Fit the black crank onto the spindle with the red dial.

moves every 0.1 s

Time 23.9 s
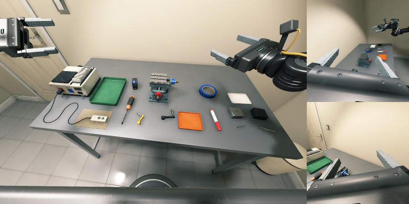C549 R565544363458507590586472543110e641578286 L414535360593507536530542414110e349567282

hold
R499502499500499500500
R496506498499497499500
R493514497497494498500
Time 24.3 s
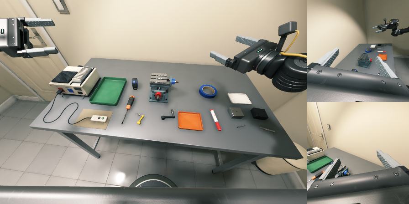C549 R565545363455508589585472545110e641579286 L414535360593507536530542414110e349567282

R489522495495491497460
R485531492494488496460
R481538490492485495460
R478543488491483494460
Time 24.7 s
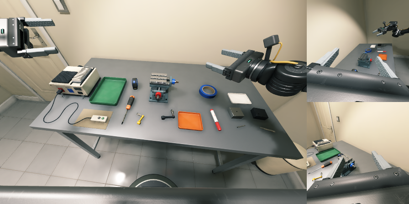C549 R558558360442519579574472561074e641583283 L414535360593507536530542414110e349567282

R478545487490482493460
R478547487490481493469
R479547487490481493500
R479547486491481493500
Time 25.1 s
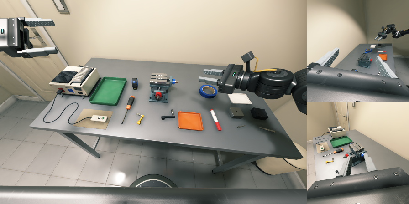C549 R550576355427534560555475580036e639587282 L414535360593507536530542414110e349567282

R479547485491481493500
R479546486490482494500
R480545486490482494500
R479545486490482493500
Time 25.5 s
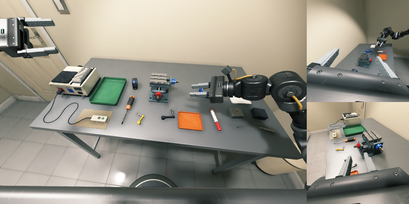C549 R542593349419546536531483593036e635591285 L414535360593507536530542414110e349567282

R479545486490481493500
R478544487490481493500e483500523
R477544488491482493500e483497524
R476543489492484494500e484495523
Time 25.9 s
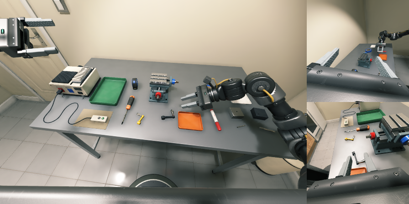C549 R533611345418556509506493600036e629592293 L414535360593507536530542414110e349567282

R476542490493487495500e480501521
R478536492495490496500
R481530494497494497500
R486520496498497498500
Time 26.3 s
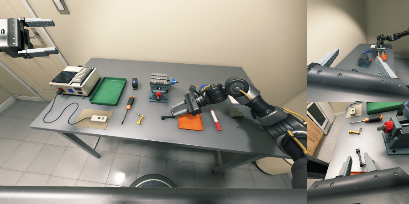C549 R525624342420560495494500600036e621594300 L414536360593507536530541414110e350567282

R490513498
R495506500
hold
R500500500
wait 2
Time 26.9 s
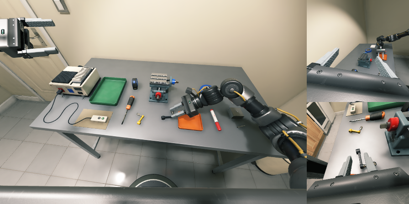C549 R523627341420560495494500600036e619596301 L414536360593507536530542414110e349567282

hold
R502502501
R503505501
R500511501500499500500
R495517501
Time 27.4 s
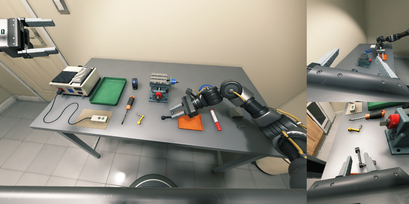C549 R523629342420560494493500600036e619596301 L414535360593507536530542414110e349567282

R489520500
R486520499501499500500
R487514499
R492509500
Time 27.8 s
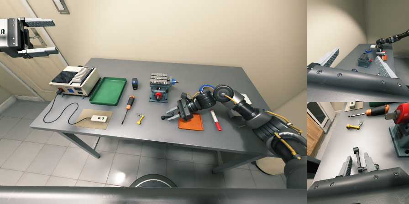C549 R519636342420560494492499600036e615600301 L414536360593507536530541414110e350567282

R497504500
hold
hold
R500500500500500500464
hold
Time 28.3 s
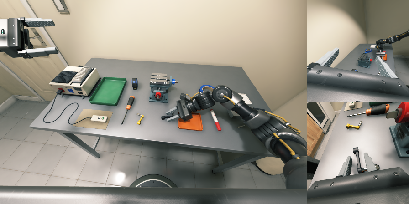C549 R518637342420560494492499600036e614601301 L414536360593507536530542414110e349567282

hold
hold
hold
hold
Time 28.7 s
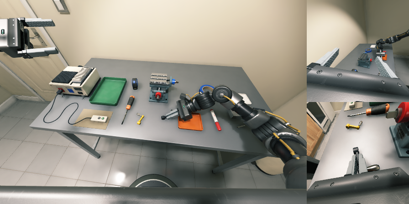C549 R518637342420560494492499600007e614601301 L414536360593507536530542414110e349567282

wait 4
R500497499498502500508
R500494499496504499500
R501491498491507497500
R501489498487510496500
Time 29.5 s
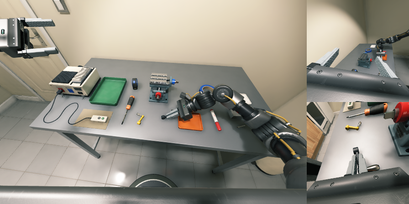C549 R518635342421561494497505600007e614600301 L414536360593507536530542414110e349567282

R500489497484514495500
R500490497482517495500e505489505
R501491496480518495500e504488506
R501492496480518495500e505485507
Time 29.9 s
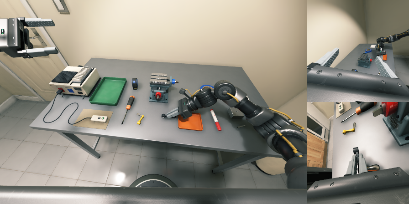C549 R519631340424565496518527594008e616596303 L414535360593507536530542414110e350567282

R500492496480518494500e503486508
R500492496481519494500e501487508
R499491497481520494500e500489507
R499491497481520495500e501485508
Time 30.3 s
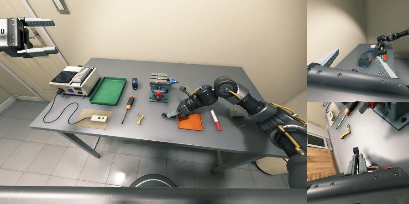C549 R518628339428570497543548577008e616592306 L414535360593507536530541414110e350567282

R498490497481520495500e499485510
R498490497482520495500e497487510
R496490497482520495500e496485511
R496491497482521495500e496483511
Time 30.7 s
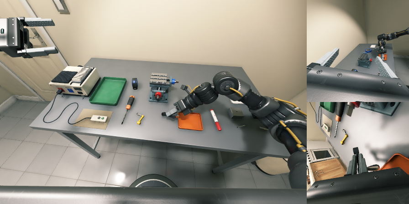C549 R517625338432574498564560549008e615586310 L414535360593507536530542414110e349567282

R496490498483521495500e495482512
R495491499483522495500e495481512
R494491500483522495500e493481513
R494491500483522495500e492479513
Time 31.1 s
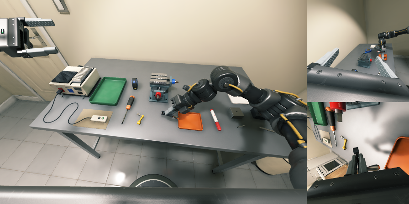C549 R515621338437578499577562514008e613579314 L414535360593507536530542414110e349567282

R493491500484522495500e491479513
R493491501484522495500e491482512
R493492502485523496500e490480512
R493492502485523496500e489479512
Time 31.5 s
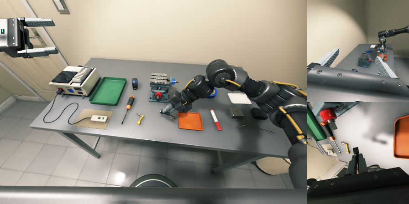C549 R513618338442581500579557478008e610572319 L414535360593507536530542414110e349567282

R492492503485523496500e487480512
R492493504485523496500e486478512
R492494505486524496500e486479511
R492494506486524496500e485484510
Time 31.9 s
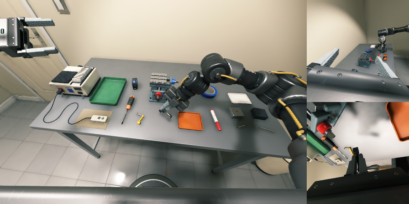C549 R510616339447585502570545444008e605564324 L414535360593507536530541414110e350567282

R492495506487524496500e484481510
R492495507487524496500e485480509
R492495507488525496500
R493496507487525496500e483485508
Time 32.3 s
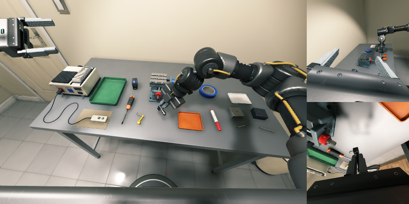C549 R507614342452588503549530418008e599557327 L414535360593507536530542414110e349567282

R493497508488525496500e484481507
R494497509488525497500
R494497509489526497500e484487507
R494497510489526497500e484484505 Le500499500
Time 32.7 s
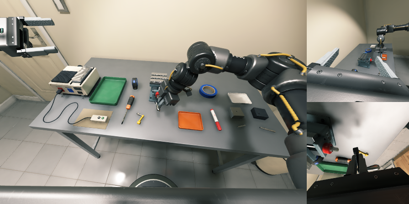C549 R504613345457590504520514403008e593551330 L414535360593507536530541414110e350567282

R495498513491524497500e485485505
R496499515492521497500e486489505
R498499516494516498500e489492503
R499499515496511499500e492492502
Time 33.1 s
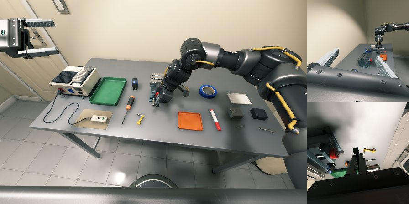C549 R502613351462592505492502400008e587547331 L414536360593507536530542414110e350568282

R500499511498506499500e495490501
R500498507e498491501
R501500503e499495500
Re502499500
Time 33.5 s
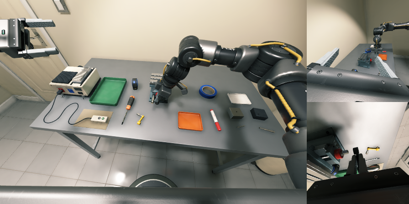C549 R502613354463593506487501401008e586545332 L414536360593507536530542414110e350568282

hold
R500499500
hold
hold
hold
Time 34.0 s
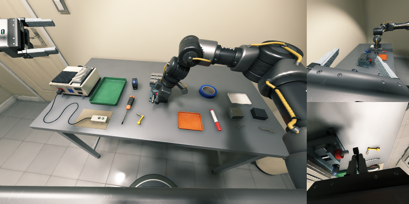C549 R502613354463593506487501401008e585544332 L414536360593507536530542414110e350567282

R501500502500500500490
R502500504499499499500
R502500508499499498500
R502500510500499497500
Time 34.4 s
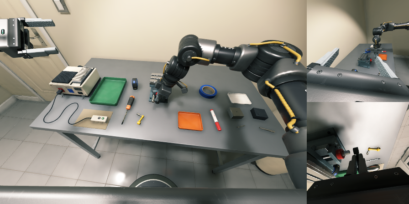C549 R503613356464593504488500401007e584544332 L414536360593507536530542414110e349567282

R502500510
R501500508
R501499508
R501499509
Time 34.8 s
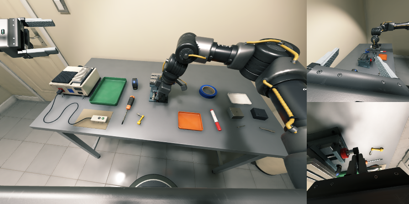C549 R503613359466594505488500401007e582543332 L414536360593507536530542414110e350567282

R502499510
R502499510
R501499508
R501499506
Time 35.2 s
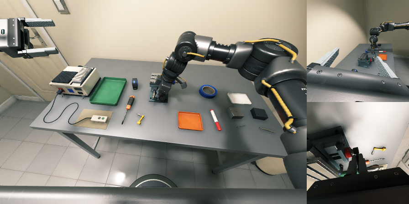C549 R504613363466594504488500401007e581543333 L414536360593507536530542414110e350567282

R501499504
hold
hold
hold
R500499501
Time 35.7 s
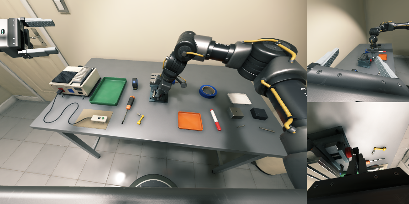C549 R504613363466594504488500401007e581543333 L414535360593507536530542414110e350567282

R500499500
R500499499
hold
hold
hold
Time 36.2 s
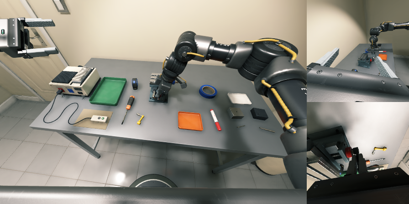C549 R504613363466594505488501401007e581543332 L414536360593507536530541414110e350567282

hold
R500500500500500500514
hold
hold
hold
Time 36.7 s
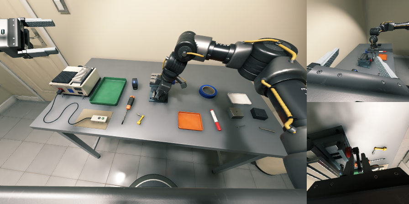C549 R504613363466594505488501401021e581543333 L414536360593507536530542414110e350567282

R501498499
R503494499
R505487498
R507480496
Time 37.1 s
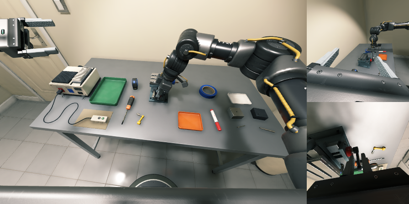C549 R505610362466594505488501401021e582542332 L414536360593507536530542414110e350567282

R508472493e509475495
R509465490e511465492
R509459487e513462490
R508458484e512468490
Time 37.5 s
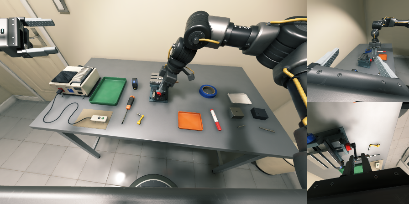C549 R508596358466594505488501401021e587530330 L414535360593507536530541414110e350567282

R506461483500499500539e509470490
R505467484e507475491
R503476488e505480492
R501484491499500500500e502485494
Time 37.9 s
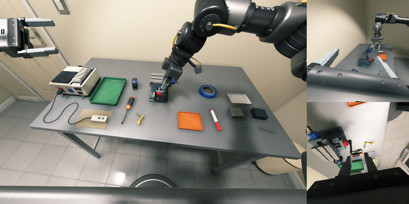C549 R510585353466594505488501401045e590520326 L414535360593507536530542414110e350567282

R500490495e501489496
R500495498
hold
hold
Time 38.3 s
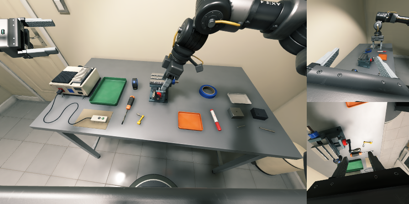C549 R510583352466594504488501401060e590518325 L414536360593507536530542414110e350567282

hold
hold
hold
hold
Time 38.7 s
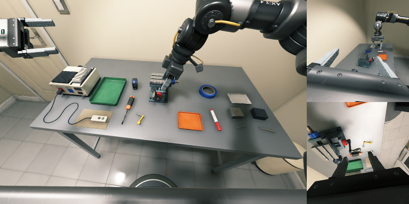C549 R510583352466594504488500401060e590518325 L414536360593507536530542414110e350567282

hold
hold
hold
hold
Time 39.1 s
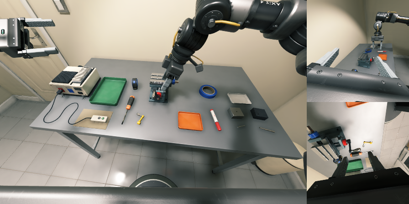C549 R510583352466594504488500401060e590518325 L414536360593507536530542414110e350567282

done
